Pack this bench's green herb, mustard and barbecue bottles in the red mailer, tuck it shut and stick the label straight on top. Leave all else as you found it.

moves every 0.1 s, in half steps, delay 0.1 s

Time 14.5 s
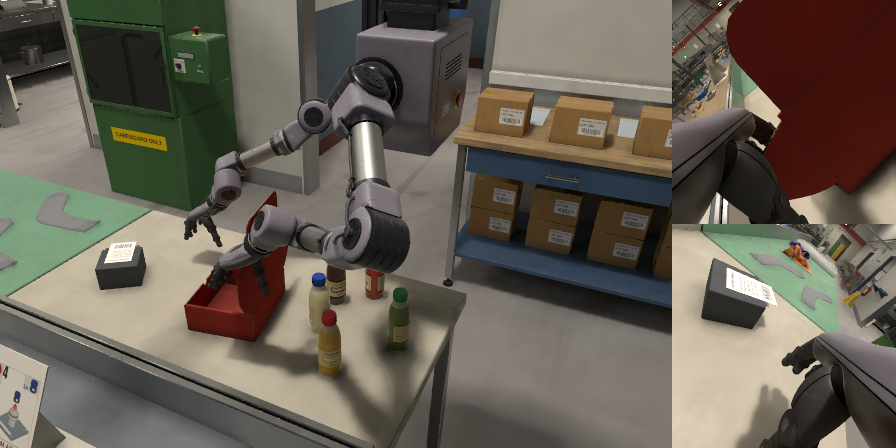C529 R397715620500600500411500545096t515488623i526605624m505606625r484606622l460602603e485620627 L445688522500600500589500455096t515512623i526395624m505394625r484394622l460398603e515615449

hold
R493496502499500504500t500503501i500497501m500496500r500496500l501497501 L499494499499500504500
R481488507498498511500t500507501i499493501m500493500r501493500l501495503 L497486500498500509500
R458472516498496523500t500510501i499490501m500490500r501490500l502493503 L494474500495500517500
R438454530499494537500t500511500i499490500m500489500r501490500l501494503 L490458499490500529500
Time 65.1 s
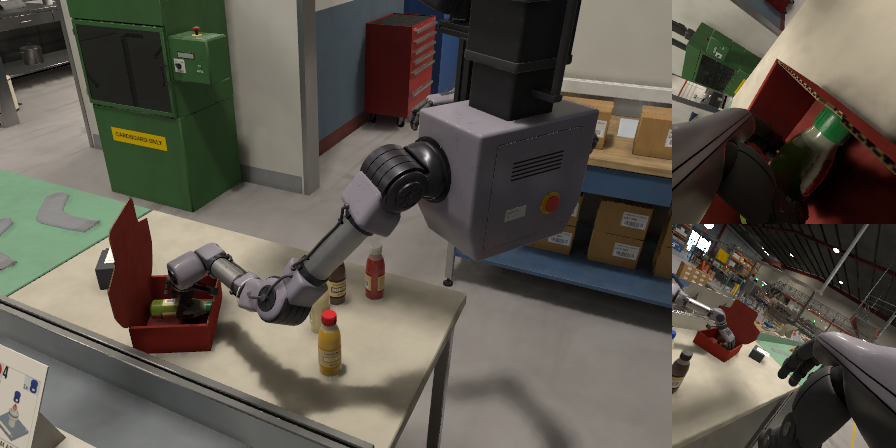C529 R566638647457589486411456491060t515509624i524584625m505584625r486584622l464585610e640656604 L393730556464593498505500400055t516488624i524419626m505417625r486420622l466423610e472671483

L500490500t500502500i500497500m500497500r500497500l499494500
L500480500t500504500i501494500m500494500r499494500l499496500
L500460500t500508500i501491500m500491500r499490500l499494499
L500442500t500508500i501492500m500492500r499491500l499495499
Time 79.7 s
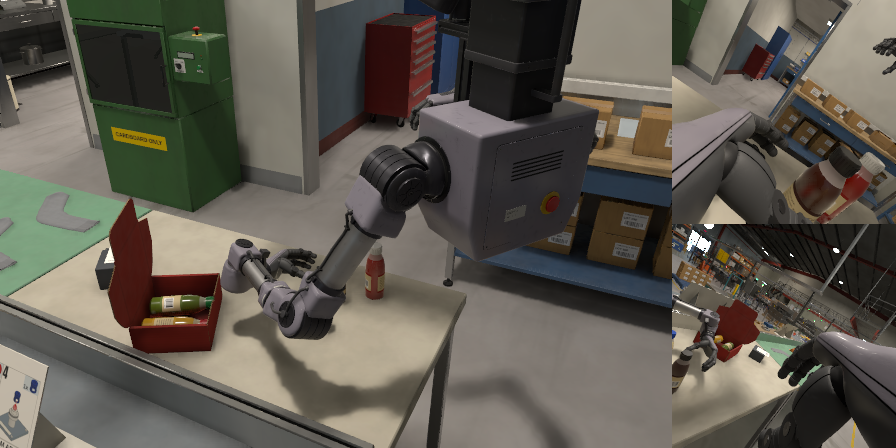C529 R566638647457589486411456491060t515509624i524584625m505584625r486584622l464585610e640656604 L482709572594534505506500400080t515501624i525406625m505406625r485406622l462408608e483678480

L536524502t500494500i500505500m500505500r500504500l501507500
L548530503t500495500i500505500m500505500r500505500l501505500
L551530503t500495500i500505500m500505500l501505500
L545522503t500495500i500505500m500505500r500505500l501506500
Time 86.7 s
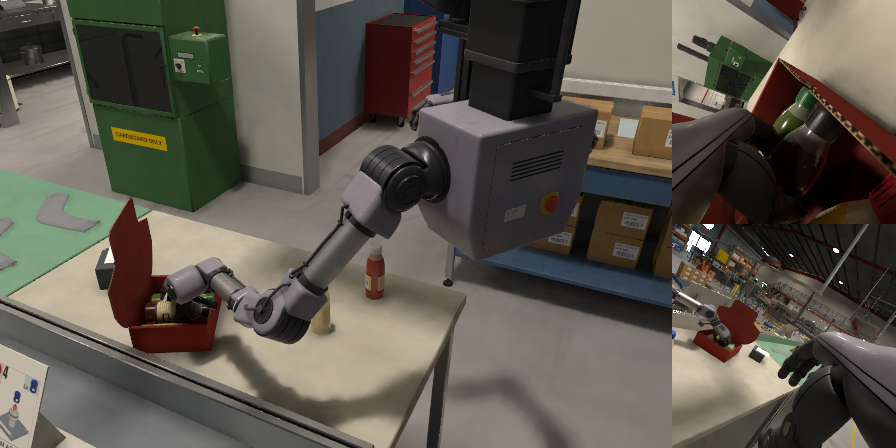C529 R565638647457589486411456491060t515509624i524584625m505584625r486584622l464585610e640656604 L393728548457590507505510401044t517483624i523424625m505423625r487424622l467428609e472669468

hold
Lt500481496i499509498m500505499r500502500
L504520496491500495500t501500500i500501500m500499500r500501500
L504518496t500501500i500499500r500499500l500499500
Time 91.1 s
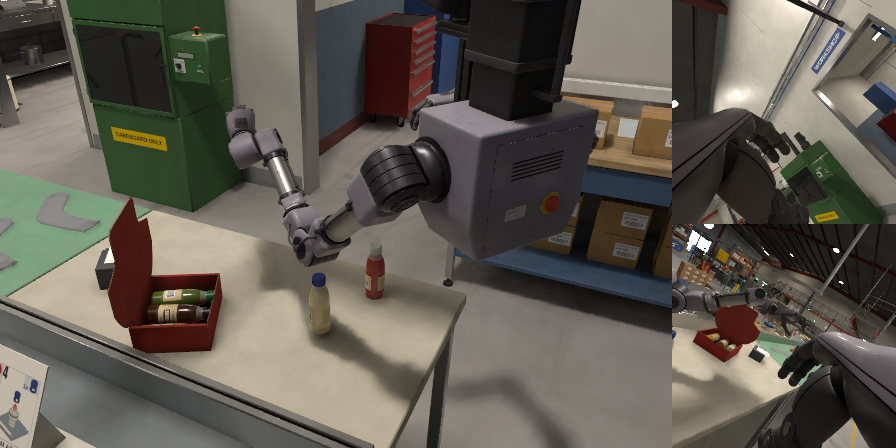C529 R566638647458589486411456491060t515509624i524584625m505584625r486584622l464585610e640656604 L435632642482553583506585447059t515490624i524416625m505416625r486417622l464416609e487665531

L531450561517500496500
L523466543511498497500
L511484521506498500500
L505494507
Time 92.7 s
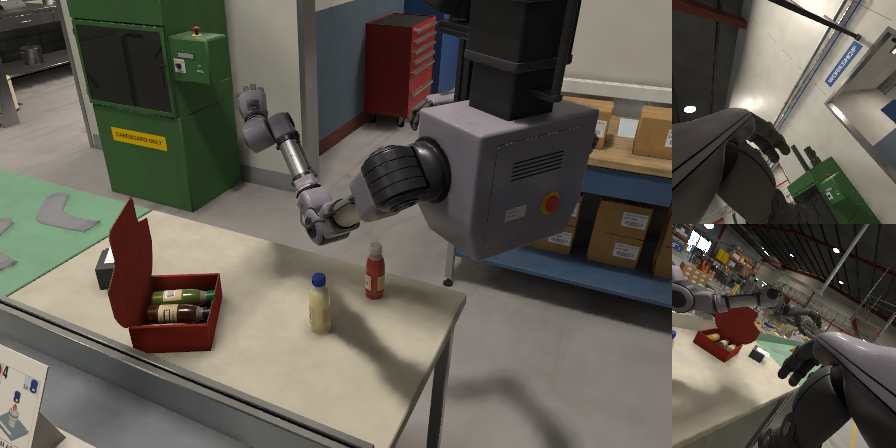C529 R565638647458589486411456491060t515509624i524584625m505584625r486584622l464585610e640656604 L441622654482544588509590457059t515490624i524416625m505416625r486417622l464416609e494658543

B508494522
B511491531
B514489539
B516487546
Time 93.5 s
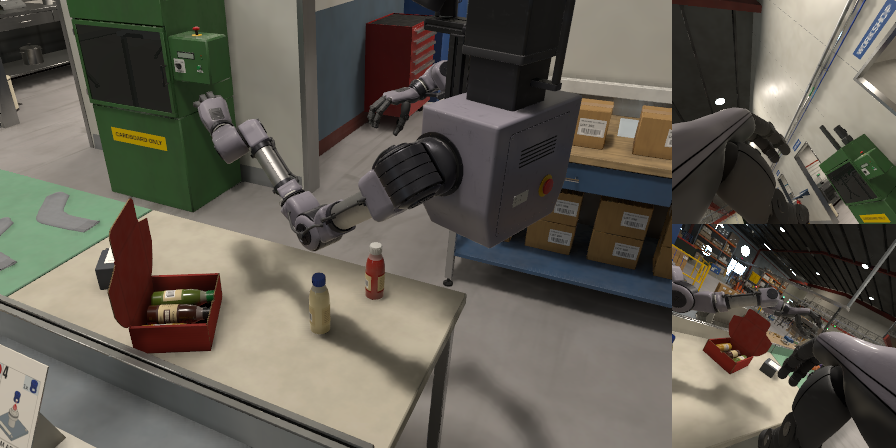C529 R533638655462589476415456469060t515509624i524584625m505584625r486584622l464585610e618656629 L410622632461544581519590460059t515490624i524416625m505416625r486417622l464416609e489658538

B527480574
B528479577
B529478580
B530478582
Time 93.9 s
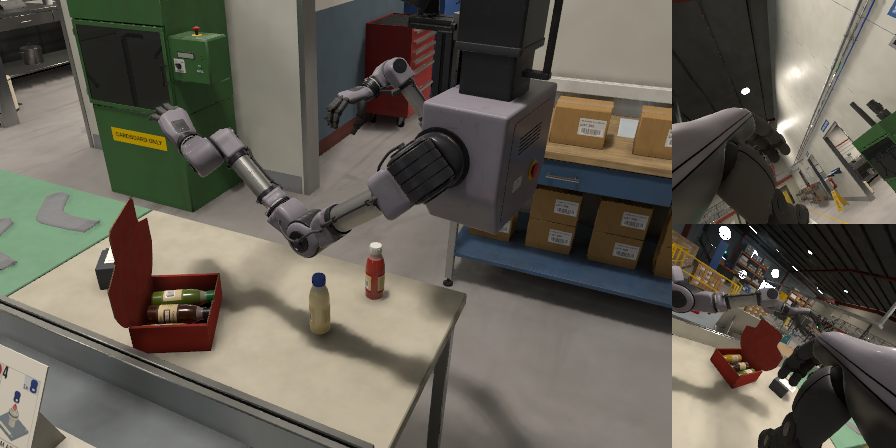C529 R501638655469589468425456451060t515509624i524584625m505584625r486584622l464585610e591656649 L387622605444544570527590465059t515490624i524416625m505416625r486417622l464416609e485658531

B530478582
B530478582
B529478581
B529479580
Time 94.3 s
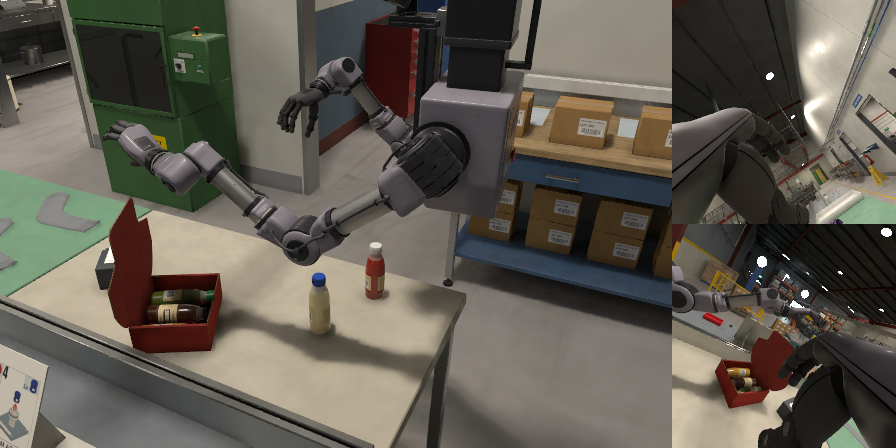C529 R467638647478590461439456434060t515509624i524584625m505584625r486584622l464585610e556656663 L369622571429544554535590473059t515490624i524416625m505416625r486417622l464416609e482658523

B528479578
B526481572
B524482568
B522483562
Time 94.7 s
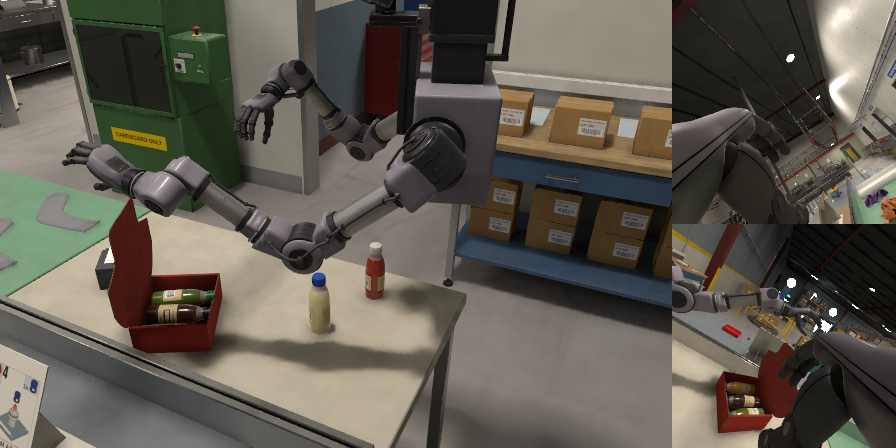C529 R439638633487590457456456422060t515509624i524584625m505584625r486584622l464585610e521656668 L361622536418544537540590482059t515490624i524416625m505416625r486417622l464416609e481658515

B521484557
B518486549
B515488543
L500500500 B512490535
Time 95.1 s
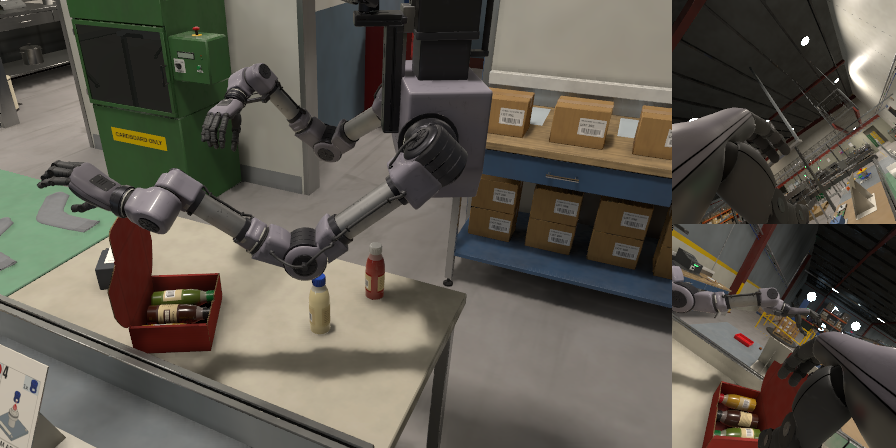C529 R421638618494589456469456416060t515509624i524584625m505584625r486584622l464585610e494656667 L359622510413544523542590489059t515490624i524416625m505416625r486417622l464416609e482658509

B509492526
B506495518
B503497510
hold
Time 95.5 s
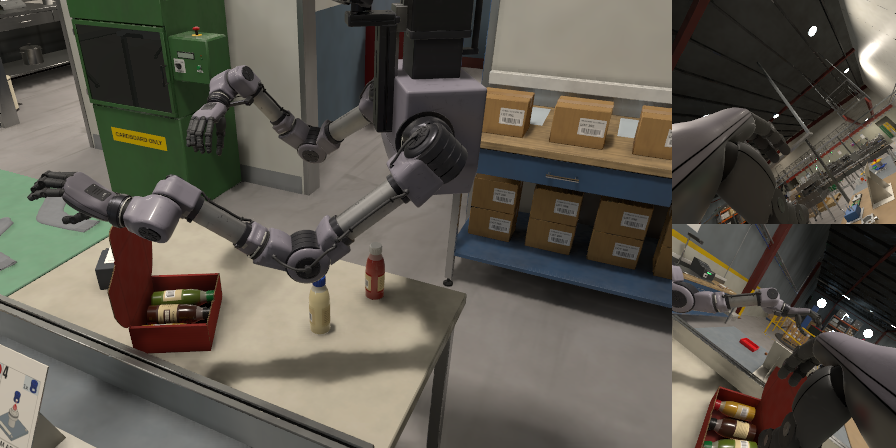C529 R414638611497589455475456414060t515509624i524584625m505584625r486584622l464585610e482656664 L360622499412544516543590492059t515490624i524416625m505416625r486417622l464416609e483658506

hold
hold
hold
hold
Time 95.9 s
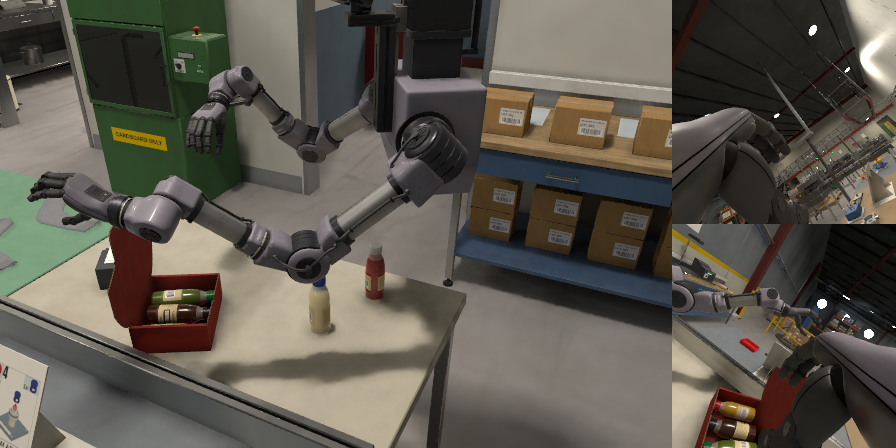C529 R414638611497589455475456414060t515509624i524584625m505584625r486584622l464585610e481656664 L360622499412544516543590492059t515490624i524416625m505416625r486417622l464416609e483658506

R500510500e500510500 L500510500e500510500
R500526500e500526500 L500526500e500526500
R500540500e500540500 L500540500e500540500
R500540500e499540499 L500540500e500542500
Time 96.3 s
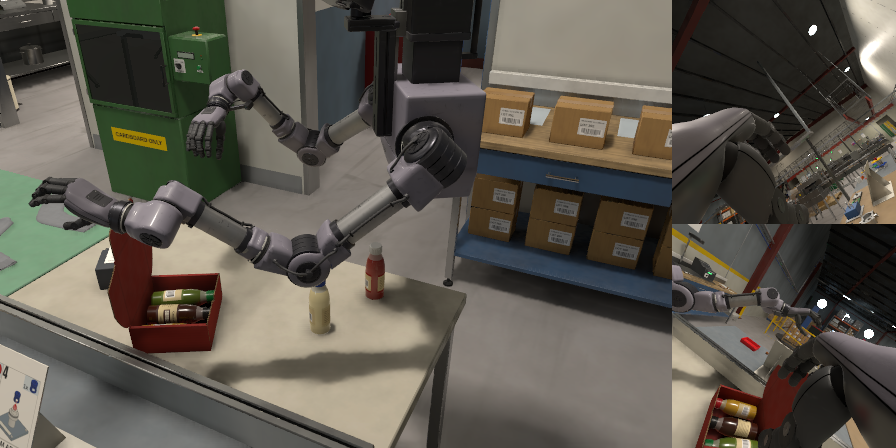C529 R414642611497589455475456414060t515509624i524584625m505584625r486584622l464585610e481659664 L360626499412544516543590492059t515490624i524416625m505416625r486417622l464416609e483661506

R500528500e499530499 L500528500e500532500
R500514500 L500514500
R500502500 L500502500
hold
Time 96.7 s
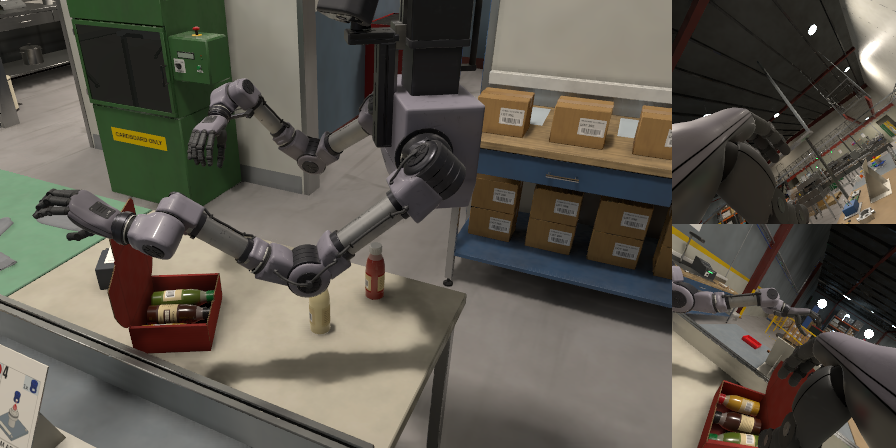C529 R414647611497589455475456414060t515509624i524584625m505584625r486584622l464585610e481665664 L360631499412544516543590492059t515490624i524416625m505416625r486417622l464416609e483668506

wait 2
Ri500501500
Rt516506501i501510499m500504501r500501500
Rt543531494i503528494m500519501r499511500l499503499
Rt554555477i505545483m500544495r497532496l498511496
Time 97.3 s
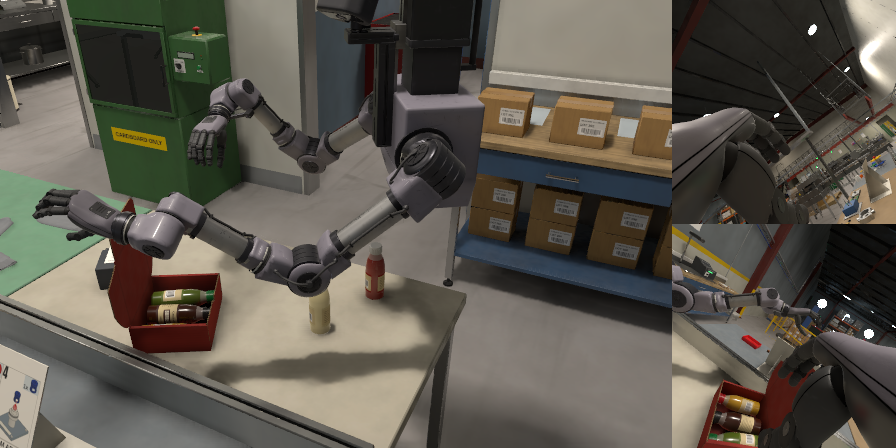C529 R414647611497589455475456414061t518510625i524586625m505585626r486584622l464585610e481665664 L360631499412544516543590492059t515490624i524416625m505416625r486417622l464416609e483667506

Rt538572460i505543479m500560479r495550483l494527486
Rt499569456i503527482m500547477r496543481l494529482
Rt486544470i501512490r497528481l495524481
Ri501507493m500509491r499513488
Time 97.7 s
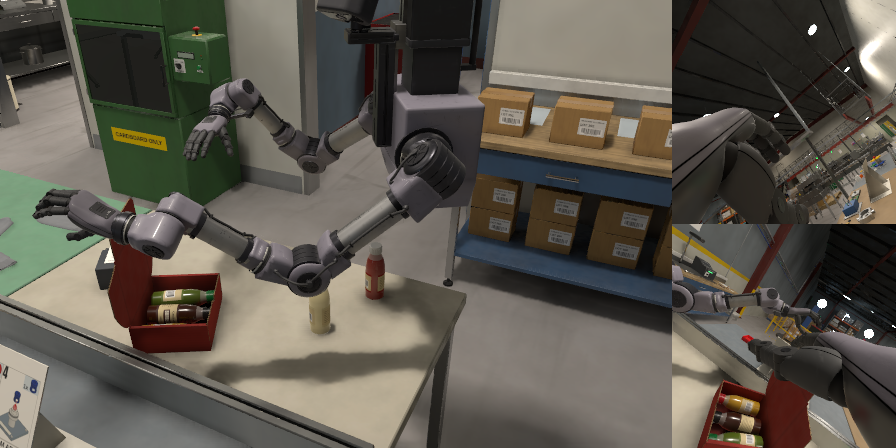C529 R414647611497589455475456414043t574582589i529635605m505645611r481632609l459609598e481665664 L360631499412544516543590492059t515490624i524416625m505416625r486417622l464416609e483667506

Rt491506497i501506494
R499502499t495503498m500502498l499503497 L500502500t500502500i500498500m500499500r500498500l500498500
R489504488496498499500 L501512499496502499500t500504500i500496500m500496500r500496500l499496500
R477506474489496498500t499501499 L504530498493502499500
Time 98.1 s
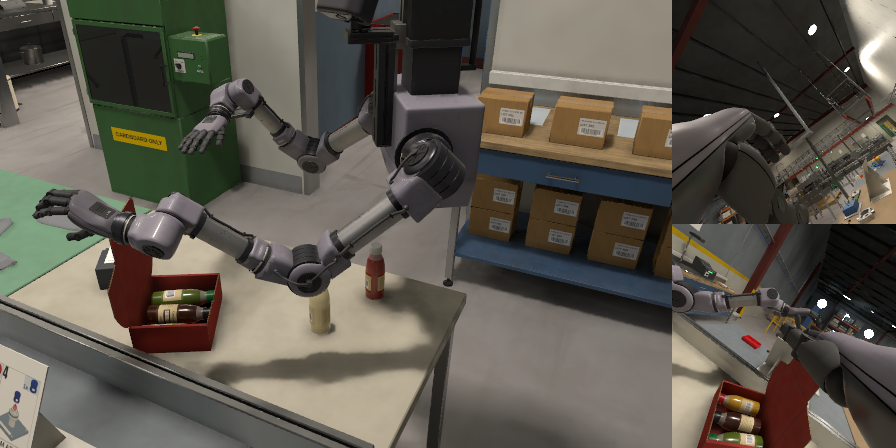C529 R414647611497589455475456414030t556603575i530643598m505653602r480644598l456621586e481665664 L360631499412544516543590492059t515490624i524416625m505416625r486416622l464416609e483667506

R458512448481494497500 L507558495486504501500l500499500
R440518427477492495500 L511582491482508500500
R429520414478492494500 L516598482480508501500
R425520407481492497500 L520604481483506504500
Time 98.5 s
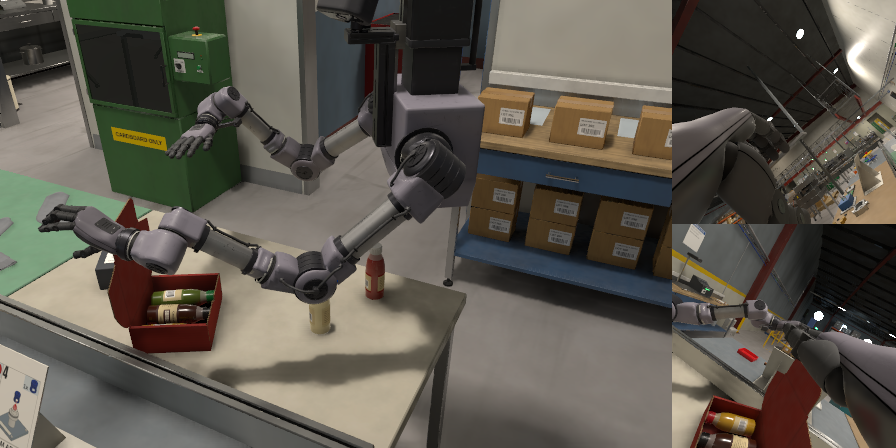C529 R405650601502583445478446419030t556604574i530643597m505654602r480645597l456623585e475666652 L362643498412546515543588482066t515493624i524413625m505413625r486413622l464413609e487671503

R425518407490496499500 L520606483492502503500
R422516405 L514604488501498501500
R421512402507504507500 L499594499516494501500
R427512405515508511500 L486578504525490499500
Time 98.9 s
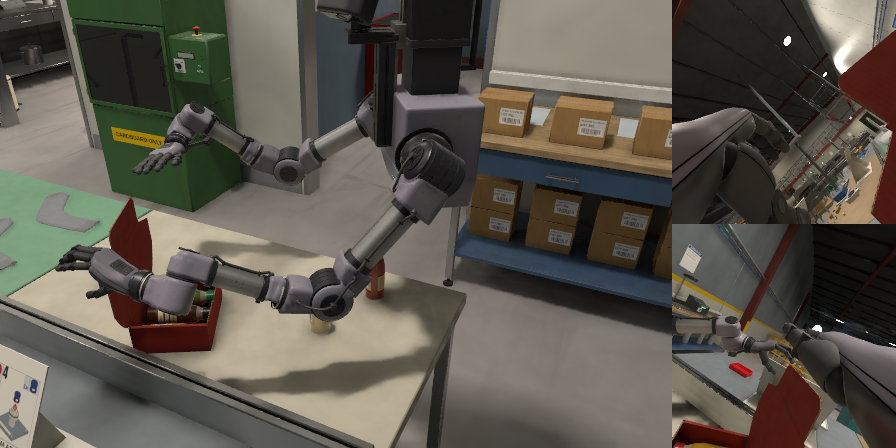C529 R389654580506578437480439423030t555604574i530643597m505654602r480645597l456622585e463658630 L365666494411545513541588475066t515494624i524413625m505412625r486413622l464413609e496678497

R437520408522510509500 L483556506522492496500
R448530415526510507500 L487534505515494498500
R466528437522506506500 L493514502508496500500
R484522464516504503500
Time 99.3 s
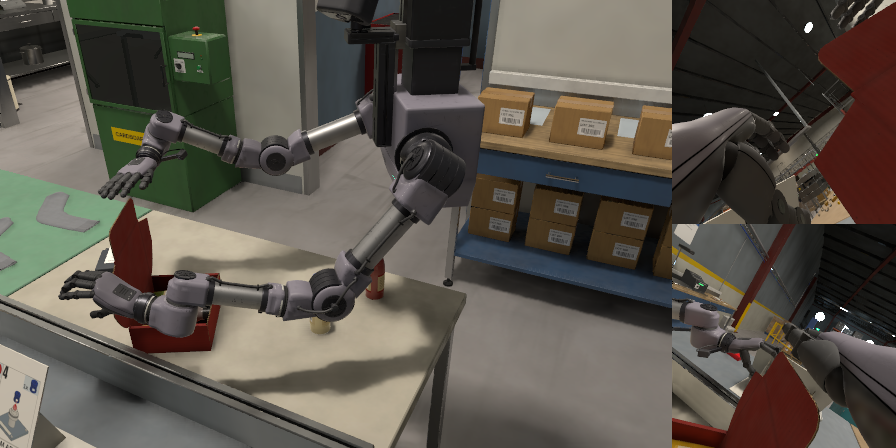C529 R375659561500586448478450416030t555604574i530643597m505654602r480645597l456622585e456642612 L363678495411544514543590492066t515494624i524413625m505412625r486413622l464413609e496678498

R494514486
hold
hold
R499500501
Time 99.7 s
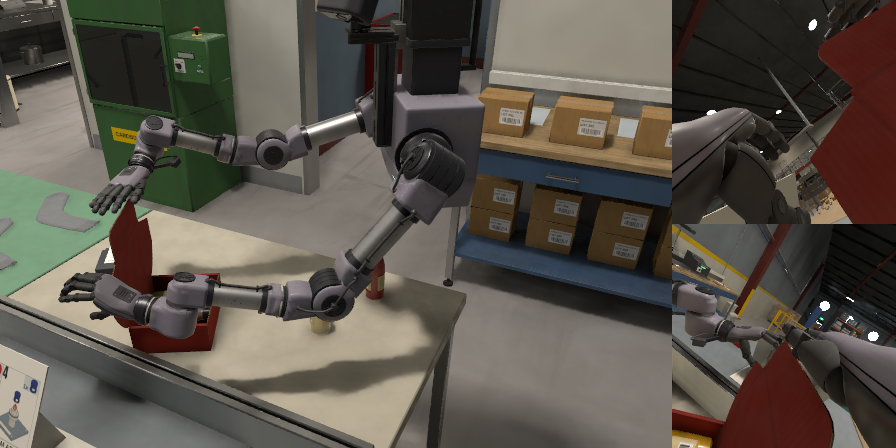C529 R373662556499589454477455414030t555604574i530643597m505654602r480645597l456622585e455637608 L362679495411544514543590493066t515494624i524413625m505412625r486413622l464413609e495678498

hold
hold
hold
L499500501
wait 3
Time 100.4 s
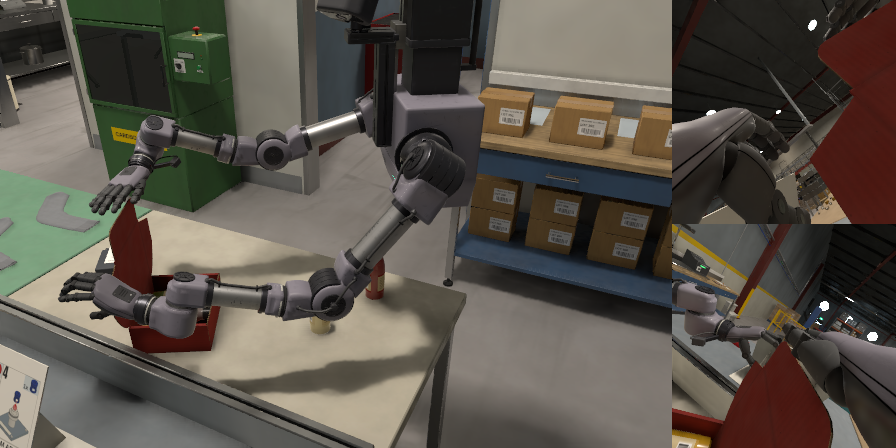C529 R372662556498589454477455414030t555604574i530643597m505654602r480645597l456622585e455637608 L362679496411544514543590493066t515494624i524413625m505412625r486413622l464413609e495678498

R500510500
R503522500 L500498500500502500500
R510534501500500503500
R517542502499500504500
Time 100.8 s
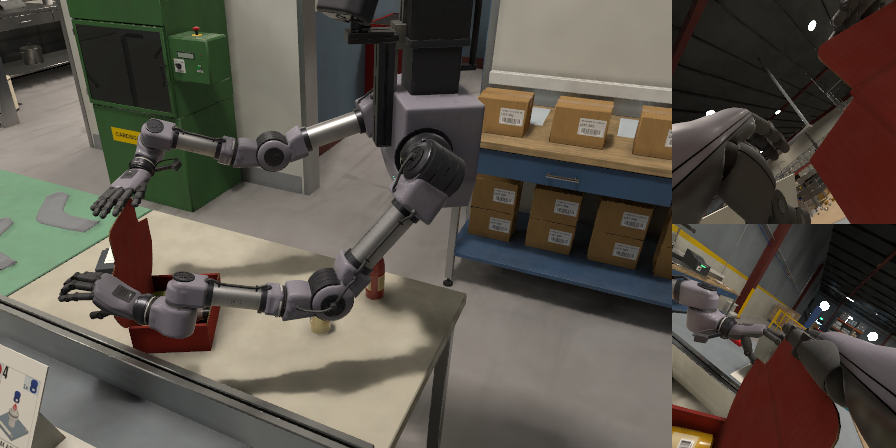C529 R373665556498589454478455414030t555604574i530643597m505654602r480645597l456622585e456638608 L362679496411544514543590493066t515494624i524413625m505412625r486413622l464413609e495678498

R531542501499500510500
R543536504498500517500
R547542502498500526500
R541560502499500531500
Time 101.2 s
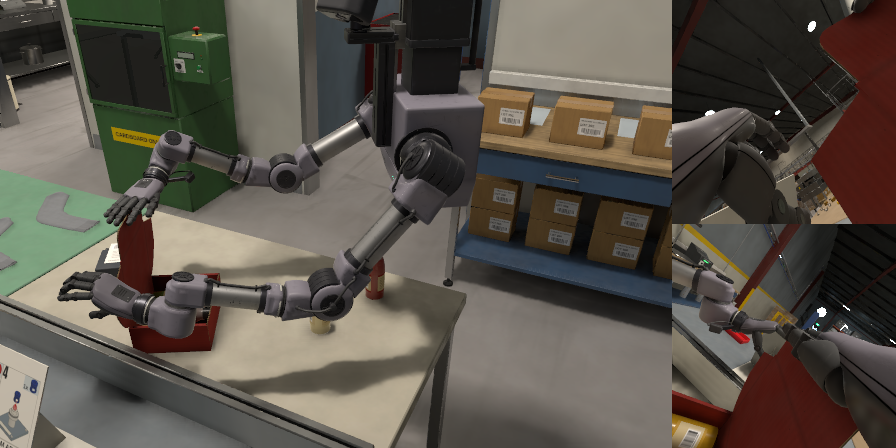C529 R379671557488588453483452414030t555604574i530643597m505655600r480645597l456622585e463655608 L362678495411544515543590493066t515494624i524413625m505412625r486413622l464413609e495678498

R533578503497498533500m500498502
R520594502499498531500m500497503
R501570499496500540500m500497503 L503502500
R483550498495500547500
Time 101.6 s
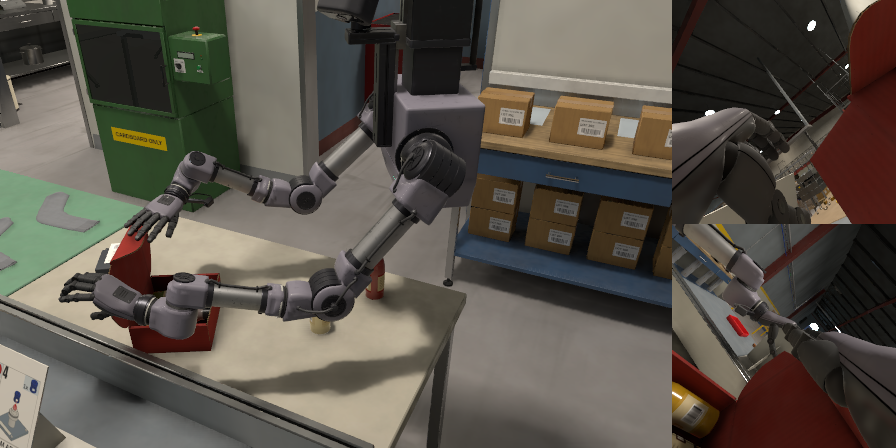C529 R383684557464581453497448414030t555604574i530643597m505655600r480645597l456622585e475671607 L362679495411544515543590493066t515494624i524413625m505412625r486413622l464413609e495678498

R476542497497498548500
R472540499497500551500m500497504
R466534499497500554500
R464528498498500552500
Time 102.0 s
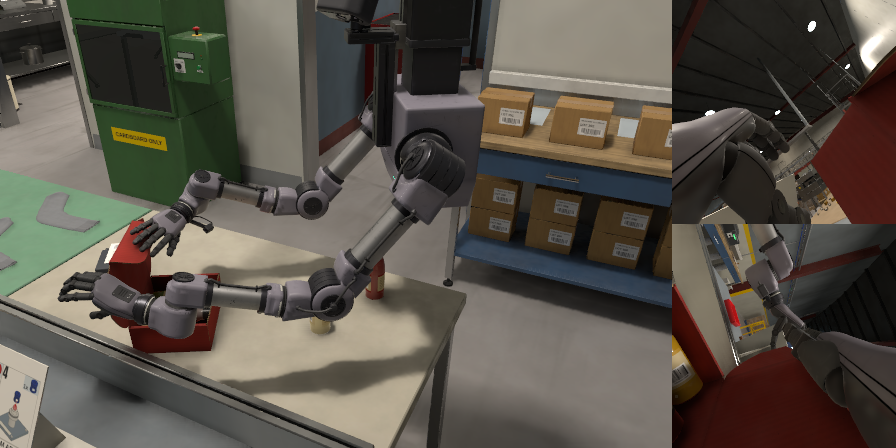C529 R377691556437561451516448416030t555604574i530643597m505655600r480645597l456622585e481676609 L362679495411544515543590493066t515494624i524413625m505412625r486413622l464413609e495678498

R464520498499500545500m500496505
R473514500500500533500
R497502500502500504500
R521492500503500476500
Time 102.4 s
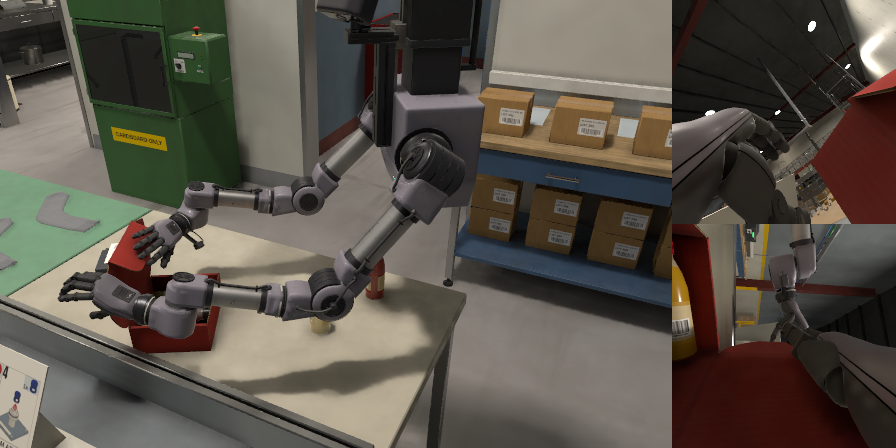C529 R371694556423541450530454416030t555604574i530643597m505654601r480645597l456622585e478674612 L362679495411544514543590493066t515494624i524413625m505412625r486413622l464413609e495678498

R534480501504500457500m500497503
R537472504505500450500
R536462502506502449500
R533456503506502449500
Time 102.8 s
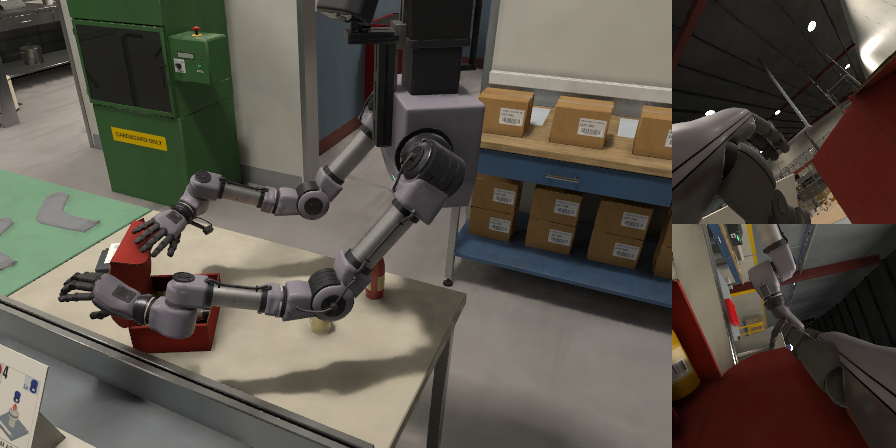C529 R379689557440563451515448416029t555604574i530643597m505653603r480645597l456622585e481677610 L362679495411544515543590493066t515494624i524413625m505412625r486413622l464413609e495678498

R526442502505500450500
R520428502502500453500
R511424502501502460500m500501499
R507432507497506465500m500502498
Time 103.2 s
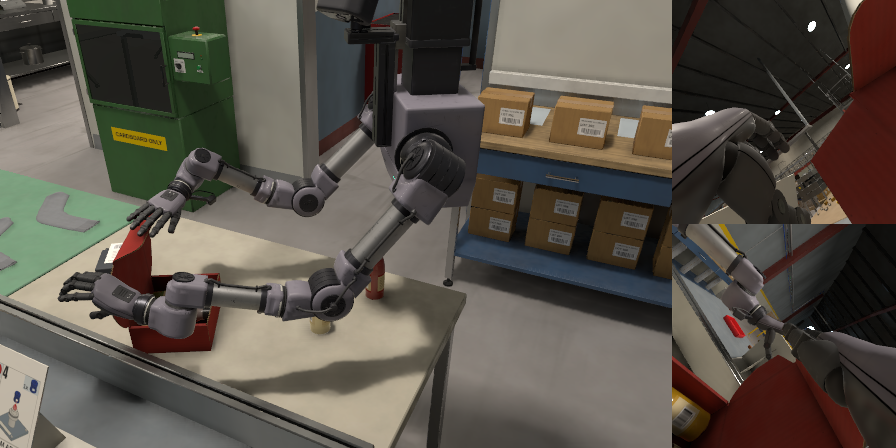C529 R385677557466581453495448415028t555604574i530643597m505651604r480645597l456622585e478673607 L362679495411544515543590493066t515494624i524413625m505412625r486413622l464413609e495678498

R500456518487514467500
R494484530478524464500
R495500538474530460500
R496504540472530459500
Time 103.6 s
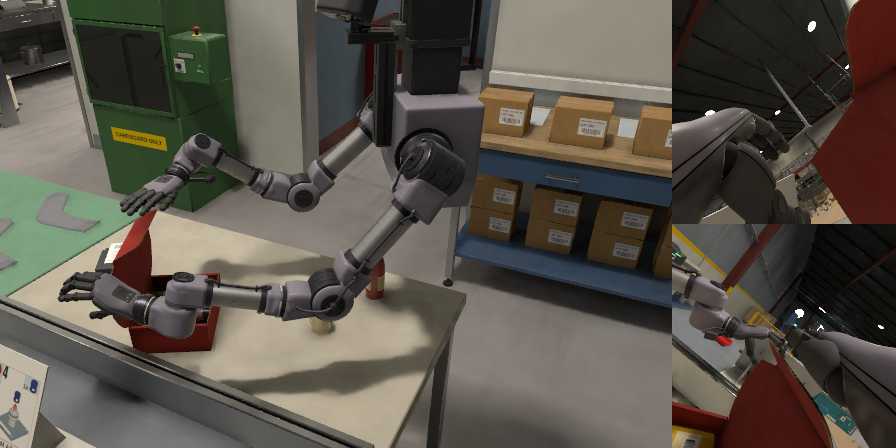C529 R386669562481582447470443423029t555604574i530643597m505653603r480645597l456622585e474671610 L362679496411544515543590493066t515494624i524413625m505412625r486413622l464413609e495678498

R492504544471532458500
R492502544472532459500
R492504547472532459500
R492506547472534459500
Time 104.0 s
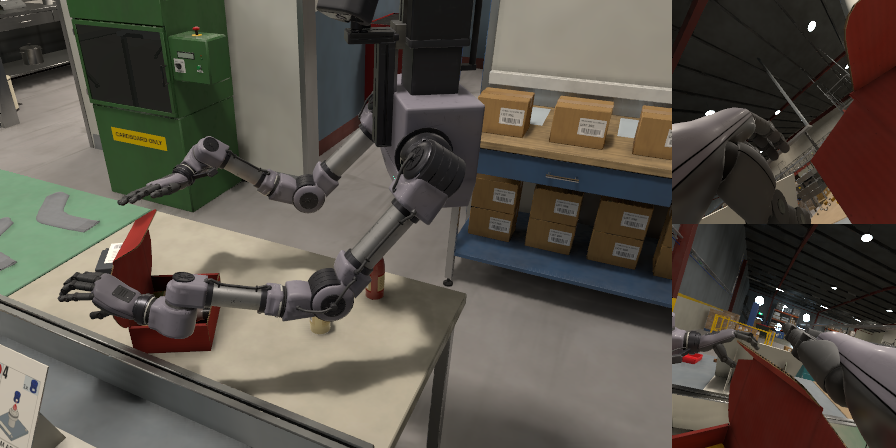C529 R385669571491574433436444447029t555604574i530643597m505653603r480645597l456622585e478675618 L362679495411544515543590493066t515494624i524413625m505412625r486413622l464413609e495678498

R492508547472536459500
R492510544473534462500
R495514538470534465500
R497514533467532465500
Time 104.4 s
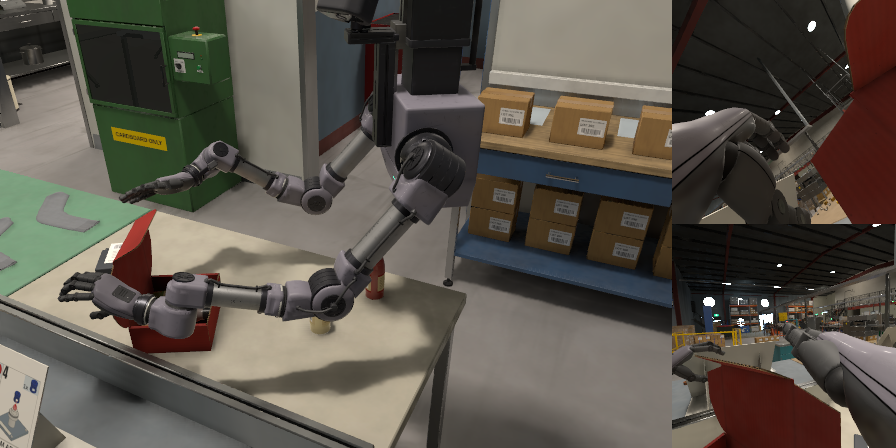C529 R383670580492560420412459478029t555604574i530643597m505653603r480645597l456622585e483680625 L362679495411544515543590493066t515494624i524413625m505412625r486413622l464413609e495678498

R500516527464530465500
R502518521461528465500
R505520515459524465500
R508520512456520465500
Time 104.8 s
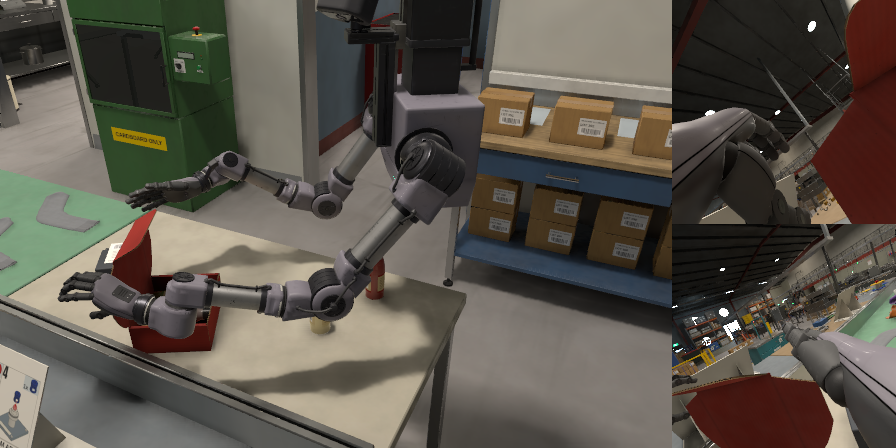C529 R383673585486538409402482507029t555604574i530643597m505653603r480645597l456622585e491686627 L362679495411544515543590493066t515494624i524413625m505412625r486413622l464413609e495678498

R508520510456518468500
R509518508456516468500
R506514505466512475500
R503510503477508484500
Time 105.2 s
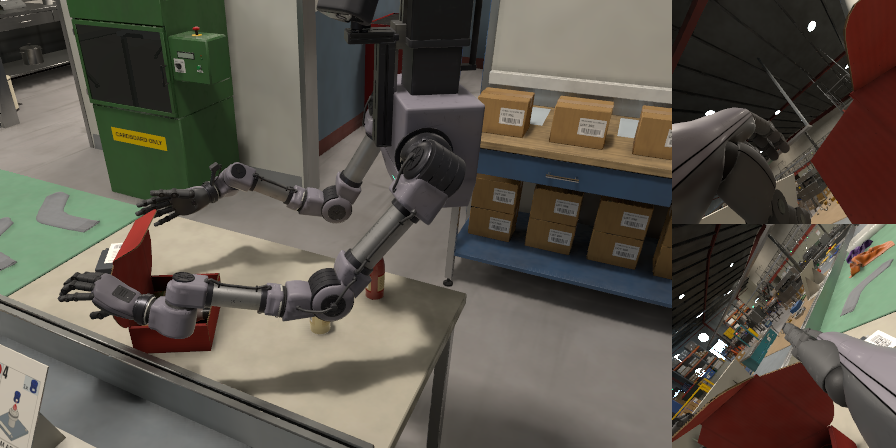C529 R385676587480511403403510521029t555604574i530643597m505653603r480645597l456622585e498689628 L362679495411544515543590493066t515494624i524413625m505412625r486413622l464413609e495678498

R501506501488504492500
hold
hold
R497500489 L498500509
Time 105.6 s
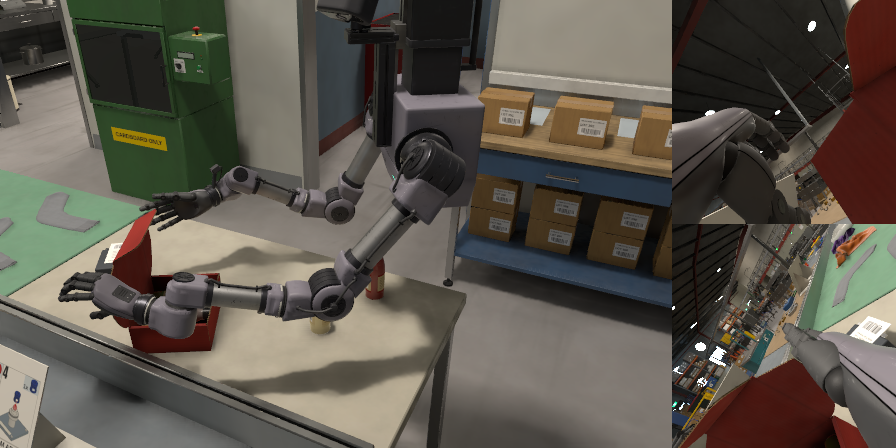C529 R385677588478505403404517523029t555604574i530643597m505653603r480645597l456622585e500690628 L362679495411544515543590493066t515494624i524413625m505412625r486413622l464413609e495678498

R495502476 L495502517
R491502462 L491502527
R494502456 L492502533
R502502464 L501502525
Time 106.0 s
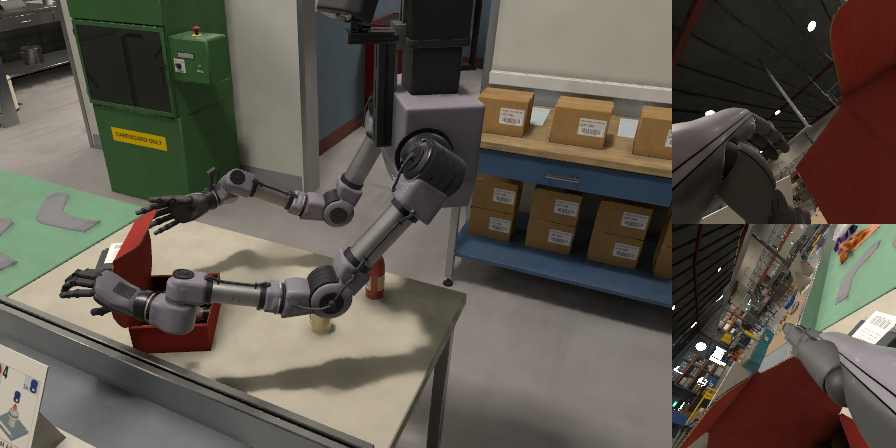C529 R384677582478505403404517523029t555604574i530643597m505653603r480645597l456622585e499690623 L361679500411544515543590493066t515494624i524413625m505412625r486413622l464413609e494678501

R514502478 L514502518
R525502487500498500500 L522502512500502497500
R528502490499496499500r500498502 L525500509500504494500
R529500489497494500500 L522496512500506494500
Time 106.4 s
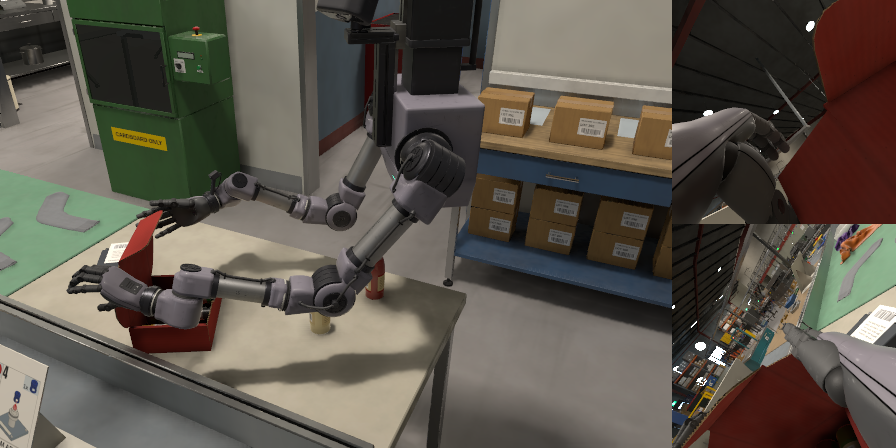C529 R387678578478505403404516523030t555604574i530643597m505654602r480647594l456622585e501691618 L364679504412545515544589492066t514494624i524413625m505412625r486413622l464413609e496680504

R529500489497492500500 L521498516498508493500
R529500489496490499500m500499501r501496506 L519498520500512492500t503499501
R526498486496488499500r501495507 L517496523499512489500t506498501
R526498483496486499500m500497503r501493509 L515496525499512489500t508496501
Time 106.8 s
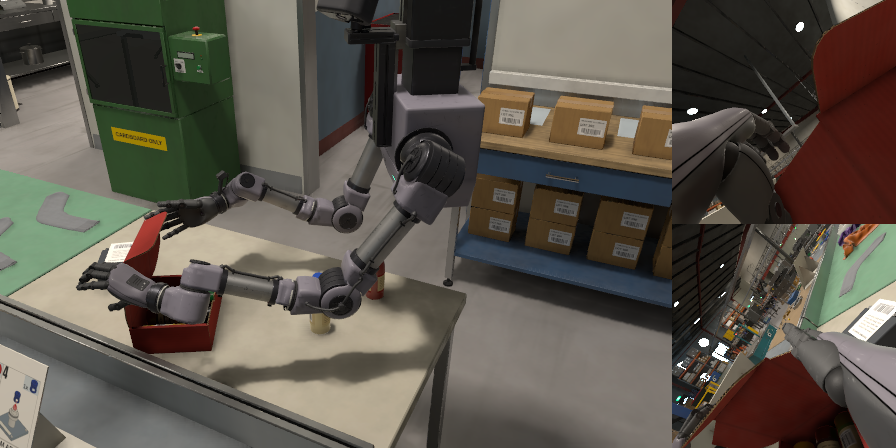C529 R393678577481505402403517520030t555604574i530643597m505655600r479649591l456622585e506693618 L369679506416550521549586487070t509497624i524413625m505412625r486413622l464413609e500683506

R523498483496486499500r501494508 L513496528499510489500t509494501
R522500485497488500500r501494507 L513498528499510489500t508494501
R522502488499488499500m500501500r501495506 L513496531498512490500t507494501
R522502490504486498500 L512498532498514490500
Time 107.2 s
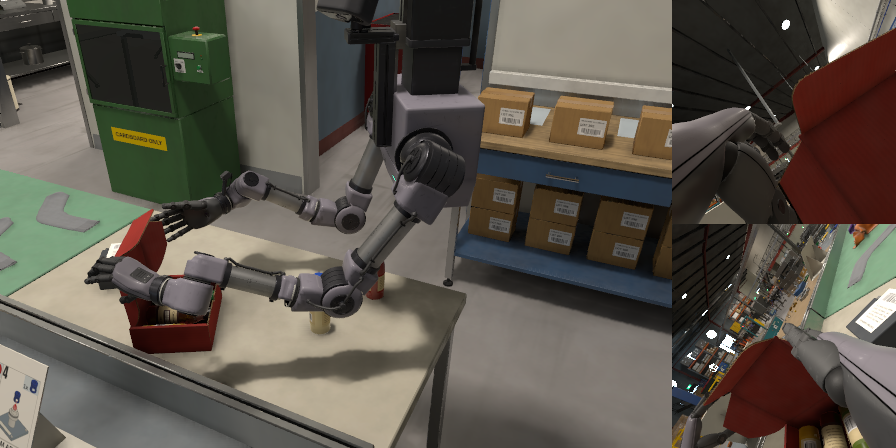C529 R398677574488504401402516513029t555604574i530643597m505652603r480644598l456622585e508693618 L373679512423557527554582480068t516495624i524413625m505412625r486413622l464413609e501683508

R519502493510484498500 L510498536498514487500
R518500495511480499500m500500499r500497503 L509498538496518486500t502497500
R515498498511476499500m500502498r500496504 L506498535494522486500t501498500
R514500499516472501500m500500499 L506498532492528485500t501498500
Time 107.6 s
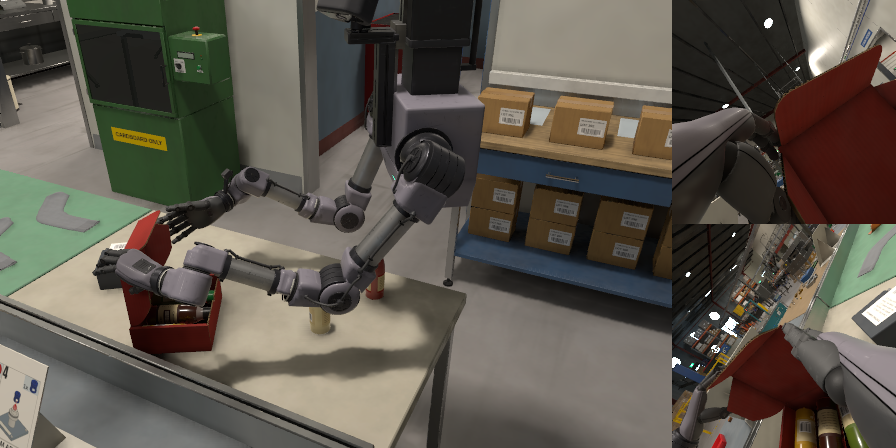C529 R403678573500512401401517502030t555604574i530644597m505653603r480644599l456622585e507693620 L375679519432565534558576470065t517493625i524413625m505412625r486413622l464413609e499683510

R510500501516470501500m500499500r500498502 L503498532492528485500t501498500
R504500501514474502500m500500499 L503496527494524486500
R501500501510480501500m500499500r500503497 L502498518495518490500
Rr500503496 L502498510
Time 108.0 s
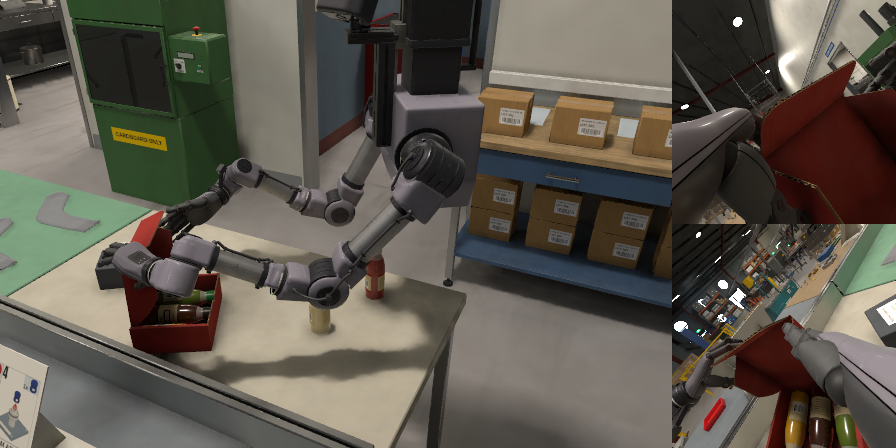C529 R405678573517522404402517487030t555604574i530644597m505653603r480641601l456622585e500691625 L377679525446573541558568455068t514495624i524412625m505412625r486413622l464413609e493678508

R501500499501494501500i500499501m500501498 L502500504500504497500t504495500i500501500
Rm500501497r500501498
Rm500501497r500501499 Lt504494500
Rm500501497
R506500497m500502496 L507502501t504493500
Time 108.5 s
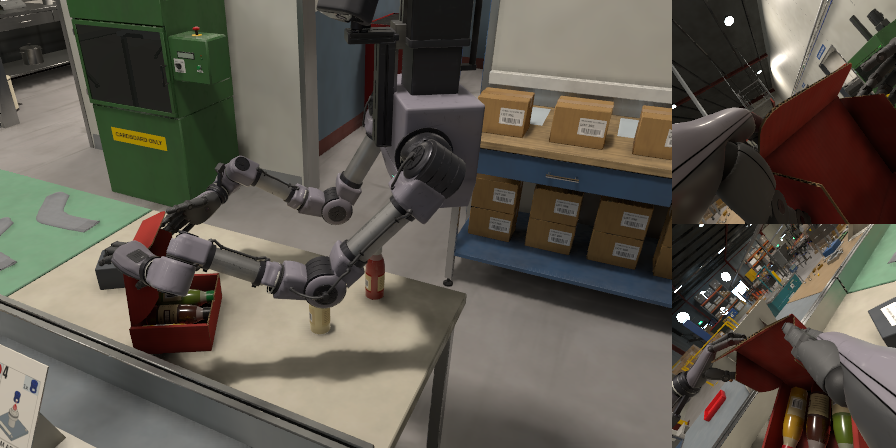C529 R405679574520524405403517484029t555604574i530643597m505653603r480644597l456622585e498690626 L377679526448575542558567452068t514495624i524412625m505412625r486413622l464413609e492676508

R514504496497500500500m500503495 L517508502
R525508499m500503494 L533512503
R535514500m500504493 L545512503t504494501
R540518501m500504492 L553514504500498500500i500502501
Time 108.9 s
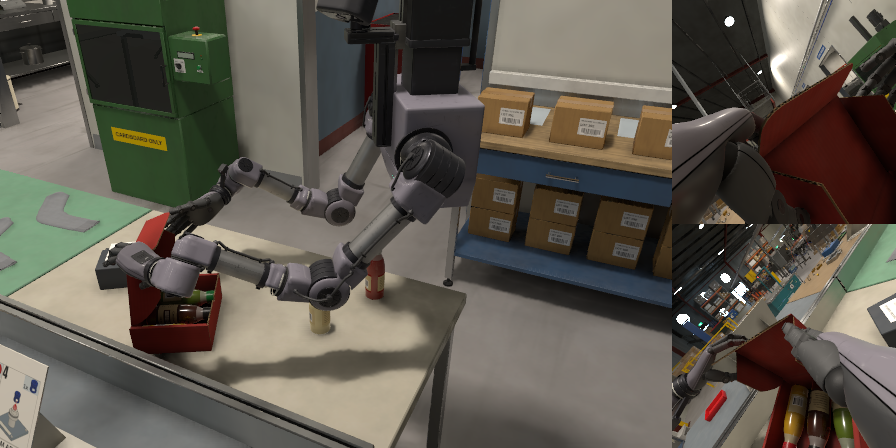C529 R408679574519523405403517485030t555604574i530643597m505654602r480645597l456622585e501691626 L380680526448574542557567453066t515493624i524412625m505412625r486413622l464413609e495679508

R537520501m500504492 L553516504t504497501i500503501
R535524500m500501498 L551520506
R535528500m500497504 L553524504501500499500t503499500i499505500
R534530501m500495507 L553528504t502499500i499506500
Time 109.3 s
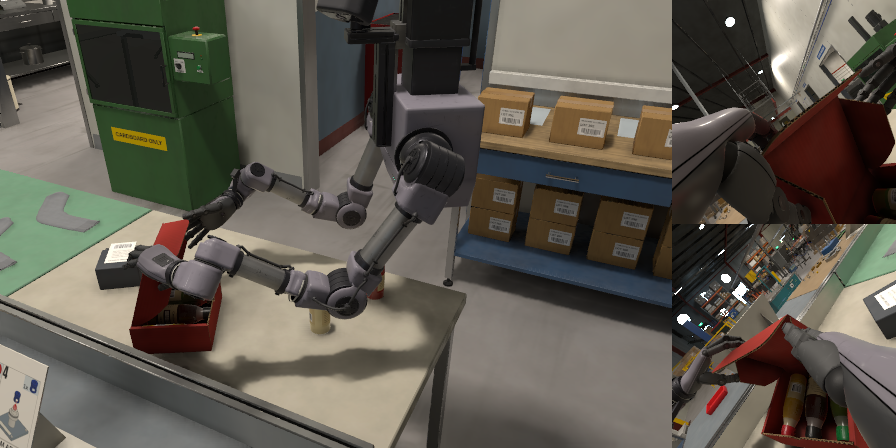C529 R416684574519523405403517485032t555604574i530643597m505658595r480645597l456622585e510694627 L391683527448574541558567453065t516491625i524410626m505412625r486413622l464413609e505686509

R534532501m500496505 L553532504
R531534504 L550534502t501500500i499506500
R529532510i500500499m500500501 L545536498
R525520528 L536530487t501500500i499506500
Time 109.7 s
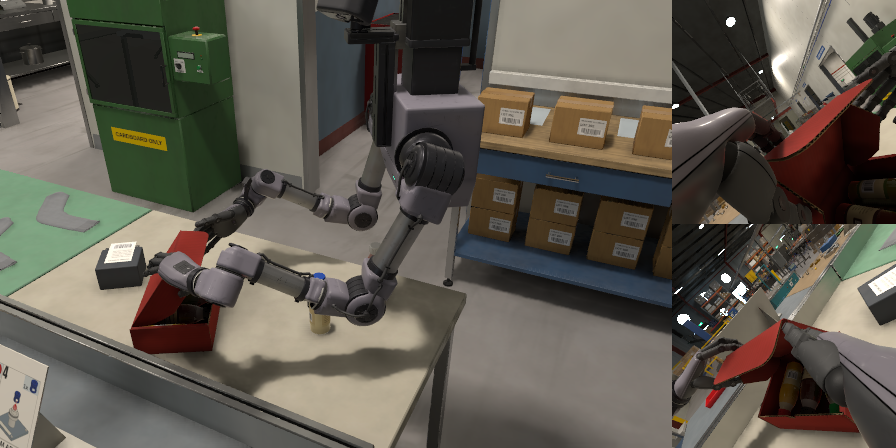C529 R423691575519523405403517485029t555604574i530643597m505653601r480645597l456622585e518696628 L402689527448574542558567454065t517492625i524411625m505412625r486413622l464413609e515691510

R522508547500494503500 L524522476t500500499i499507500
R524494546500486508500 L514514478
R523484534498478514500i500500501 L508508488t499500500
R524478521497472519500 L504504493t498501500
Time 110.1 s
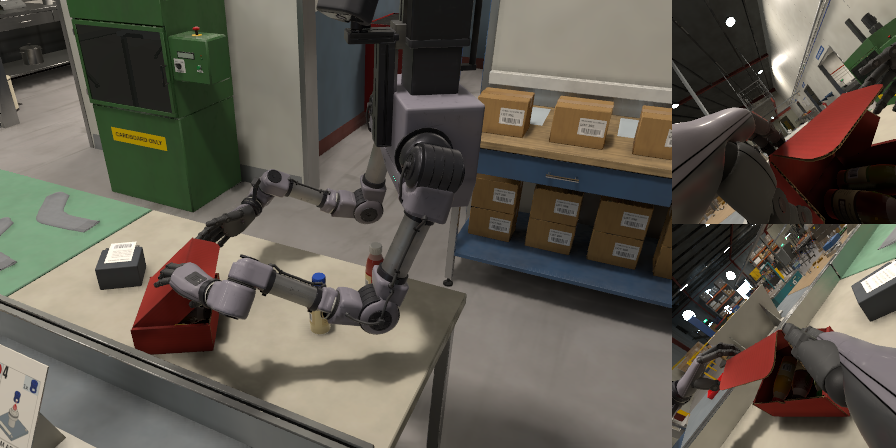C529 R429693582523524406403515480029t555604574i530643597m505654602r480645597l456622585e522696640 L407693524448574542558567453064t517492624i524414625m505412625r486413622l464413609e522694505

R525476517497468519500 L503502494
R528476514498468520500 L504504496t499501500
R528476514498468520500i500500499 Li500504500
R526476513498468520500 L504504496
